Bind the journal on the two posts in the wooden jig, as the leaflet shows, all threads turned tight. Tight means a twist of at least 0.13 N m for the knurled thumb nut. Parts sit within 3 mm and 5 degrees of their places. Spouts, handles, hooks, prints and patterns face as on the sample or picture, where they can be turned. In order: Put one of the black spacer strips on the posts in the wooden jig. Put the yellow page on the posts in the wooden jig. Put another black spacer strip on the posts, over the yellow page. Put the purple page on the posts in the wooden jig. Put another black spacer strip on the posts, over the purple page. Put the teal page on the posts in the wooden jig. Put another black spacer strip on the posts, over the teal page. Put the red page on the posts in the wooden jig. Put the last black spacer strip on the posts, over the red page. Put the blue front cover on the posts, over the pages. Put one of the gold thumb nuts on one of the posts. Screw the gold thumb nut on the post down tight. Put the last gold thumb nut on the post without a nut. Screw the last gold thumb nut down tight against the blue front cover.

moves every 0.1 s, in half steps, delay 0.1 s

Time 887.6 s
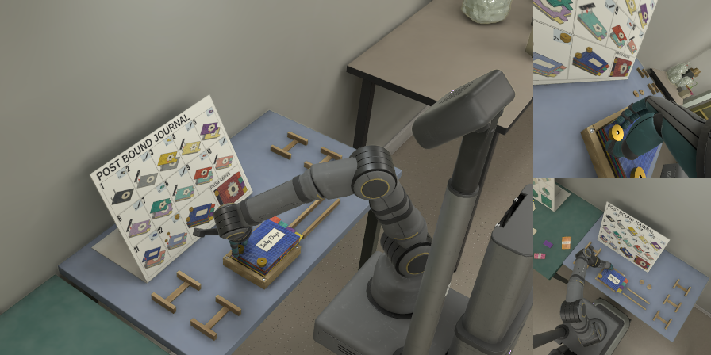C540 R496804540501600500520500598030t513518604i518561605m504561605e561721513

R494506504500474500500
hold
hold
Rt500502500i500497500m500497500
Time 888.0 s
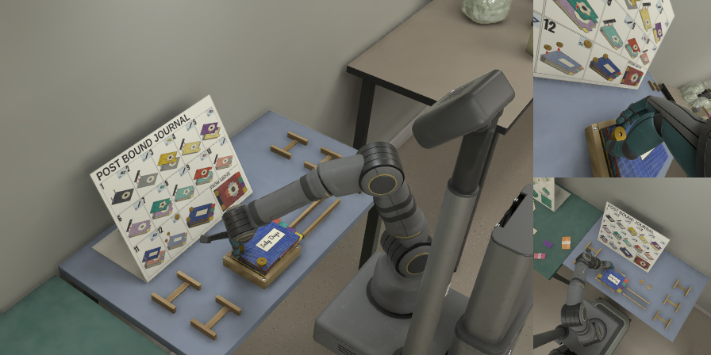C540 R495805540501600500504500600030t513518604i518560605m504560605e565719514

Rt500504500i500495500m500495500
Rt500504500i500495500m500495500
Rt500504500i500495500m500495500
Rt500504500i500495500m500495500
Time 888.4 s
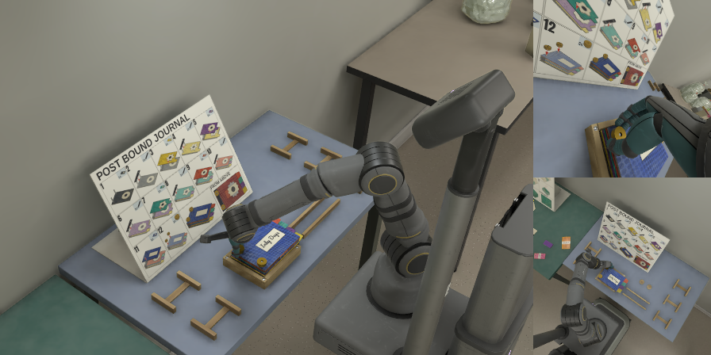C540 R495805540501600500504500600022t513522604i518556605m504556605e565719514

Rt500504500i500495500m499500500
R500500500t500499500i500495500m500501499
Rt500505499i500496499m500497499
Rt501517495i499490496m500491497
Rt503527489i499483492m500488496
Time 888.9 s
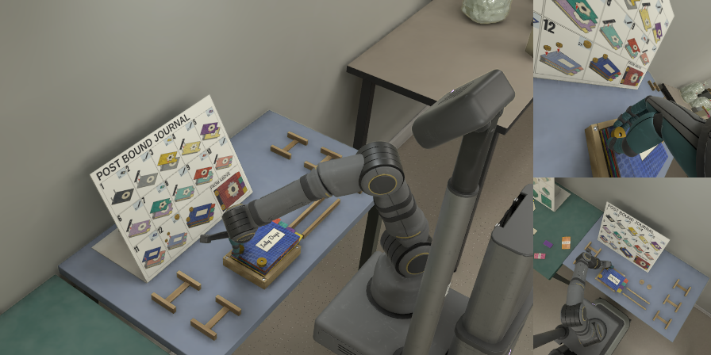C540 R495805540500600500504500600018t513523605i518552606m503556605e565719514

Rt503531486i499480491m501487495
Rt503529486
Rm501486494
Rt502528486m501485494
hold
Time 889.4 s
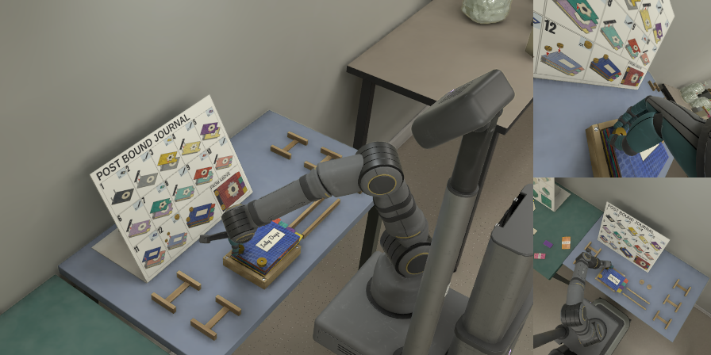C540 R494805540500600500504500600012t514527604i517549605m504554605e565719514

hold
R508500500500512500500
R512502498500526500500
R512502498498548500500
R510504498498560500500
R510504498498550500500
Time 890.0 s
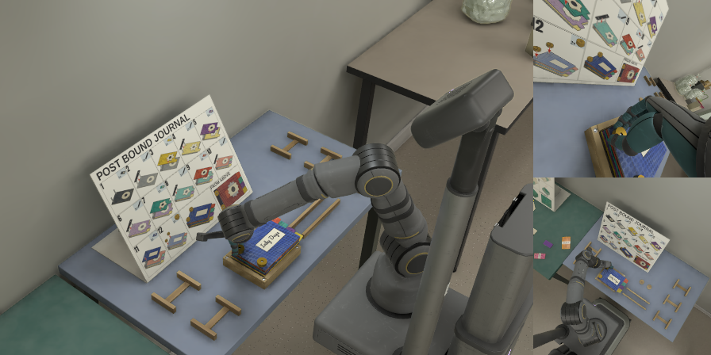C540 R494804540500600501516500599012t513527604i517549605m504555605e562720513

hold
Rt506529486i499483491m499486494
R512502496500504498500
R512502496
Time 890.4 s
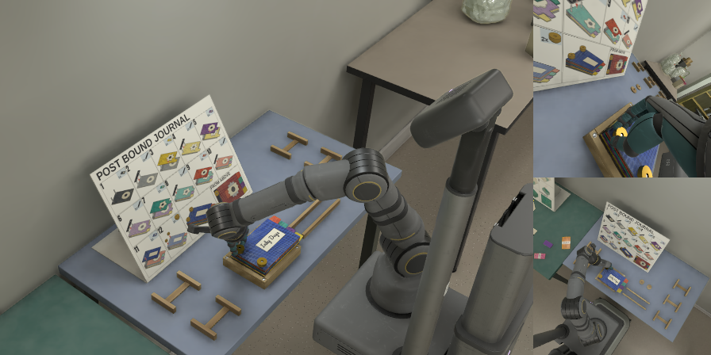C540 R494805541500600500536500593011t510527603i518546604m504555605e558723513

Ri496487494m500485495
Rt504523490i496490495m500489496
Rt501508498i498497499m500496499
Rt500499500i501500499m501500500
Rt500499500i501500499m500501500
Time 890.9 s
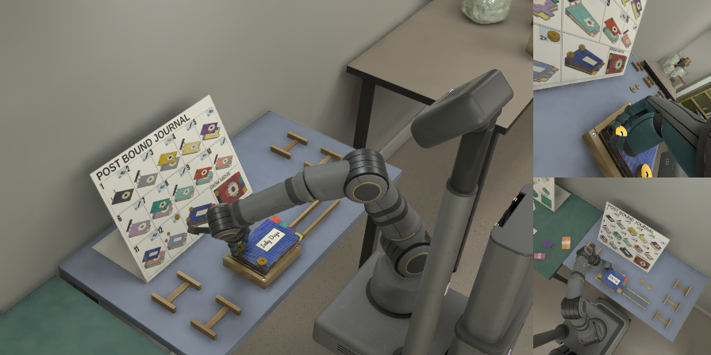C540 R495805540500600501537499593012t511527604i520546604m503556605e558723513

Rt500498500i501500499m500502500
Rt500498500i500501500m499502500
Rt500494500i500507500m500506500
Rt501494500i498511501m500507500
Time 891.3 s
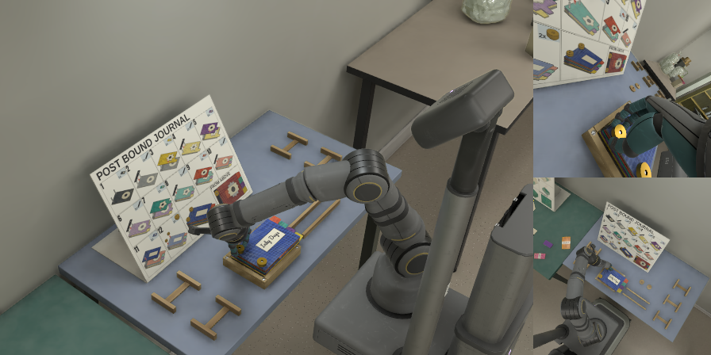C540 R495805540500600501537499593017t511524604i523548604m504558605e558723512

Ri496513501m500507500
Ri493512501m500505500
Rt501499501i494510501
Ri494506501
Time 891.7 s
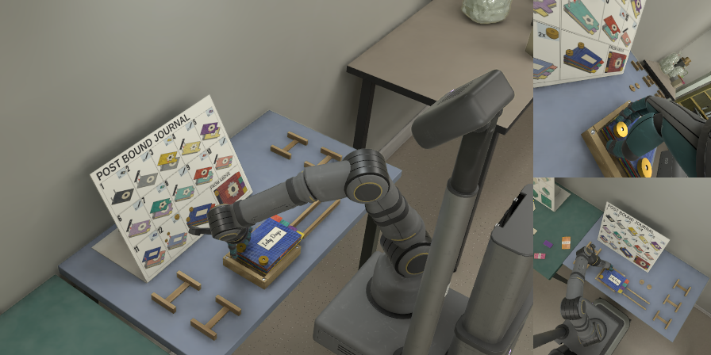C540 R495805540500600500537499593032t512519604i518562605m504565605e558723512

Rm500499501
Ri497500500m500496500
Rm500495500
Ri500498500m500494500
Rt500503500i503499500m500497500
R498500502t500505500i504496500m500499500
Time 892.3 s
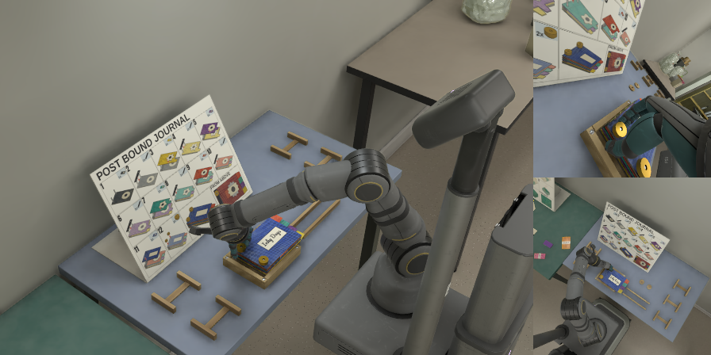C540 R496805540500600501537499593033t513518605i514564605m503563605e558723513

R496498502t500505500i503495500m500501500
Rt500505500
R496498502t500504500i501495500
Rt500504500i501500500
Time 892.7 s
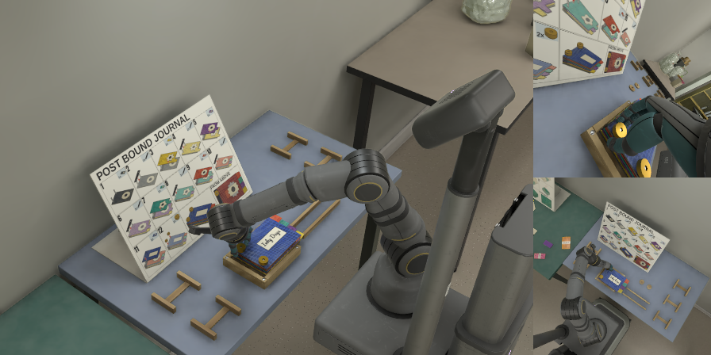C540 R495805540500600500537499593027t513523605i517561605m503563605e558723513

Rt500505500i500501500
Rt500505500i500501500
Rt500505500m500499500
Rt500505500
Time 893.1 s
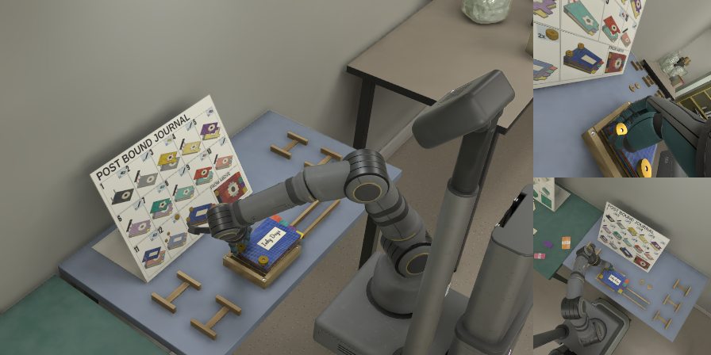C540 R495805540500600500537500593022t513528605i518561606m503563605e558723513

Rt500505500
Rt500503500i500499500
Rt501512495i499491498m500495499
R498500500t502523488i499483495m500490497
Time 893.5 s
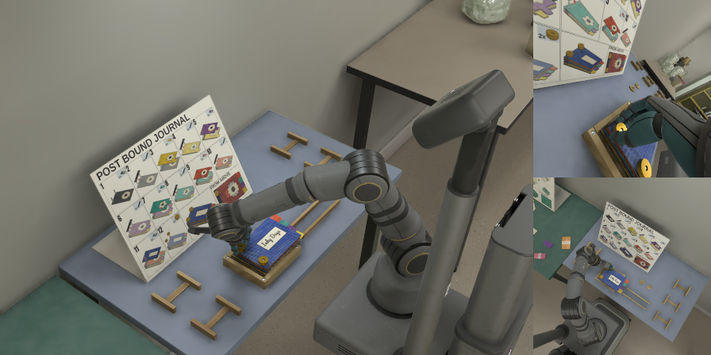C540 R495804540500600500537500593017t513532605i518561606m503563606e558723513

R496500496t504531482i499478493m501487496
R496498494t503526485i499482494m501488496
R496498492t502517492i499488497m501492498
Rt500506498i500496499m500497499
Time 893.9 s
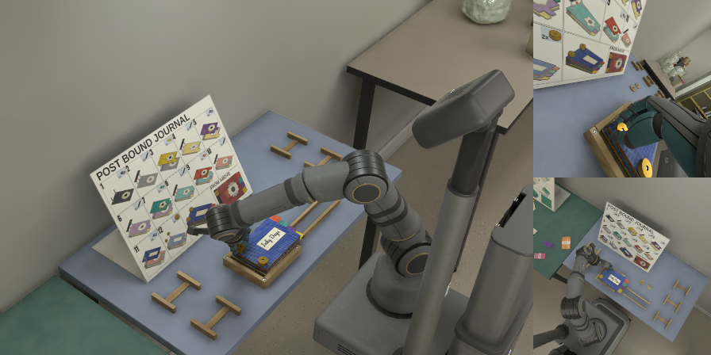C540 R494805539500600500537499593013t513535604i518558605m503563605e557723512

Rt500499500i500501500m500501500
Rt500499500i500501500
Rt500498500i500501500m500502500
Rt500498500i500502500m500502500
Rt500493500i500505500m500505500
